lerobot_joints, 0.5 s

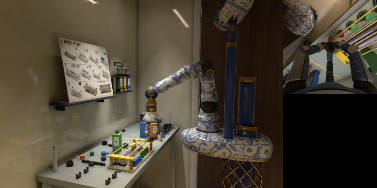R joints -95 43 -62 105 44 60 -3, 346 345 81, 0 0 -100, 95 32 0, 20, tips 0 -18 146, 16 9 146, -16 9 146. Torso joints 527. Base. Camera -34 1514 430, 35 -93 -8, -94 -35 0
{"j1.pos": -95.1, "j2.pos": 42.7, "j3.pos": -61.6, "j4.pos": 105.4, "j5.pos": 43.6, "j6.pos": 59.6, "j7.pos": -3.3, "grip.pos": 14, "thumb_x.pos": 0.0, "thumb_y.pos": -18.0, "thumb_z.pos": 145.9, "index_x.pos": 16.1, "index_y.pos": 8.7, "index_z.pos": 145.8, "middle_x.pos": -15.7, "middle_y.pos": 8.5, "middle_z.pos": 146.2, "t1.pos": 526.6, "forward.pos": 0.0, "left.pos": 0.0, "turn_left.pos": 0.0}

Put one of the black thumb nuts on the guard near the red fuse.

{"j1.pos": -100.2, "j2.pos": 52.4, "j3.pos": -73.3, "j4.pos": 105.2, "j5.pos": 54.9, "j6.pos": 68.0, "j7.pos": 54.2, "grip.pos": 4, "thumb_x.pos": 0.0, "thumb_y.pos": -4.7, "thumb_z.pos": 139.4, "index_x.pos": 0.1, "index_y.pos": -0.5, "index_z.pos": 137.5, "middle_x.pos": -0.3, "middle_y.pos": -1.9, "middle_z.pos": 137.0, "t1.pos": 526.4, "forward.pos": 0.0, "left.pos": 0.1, "turn_left.pos": 0.0}
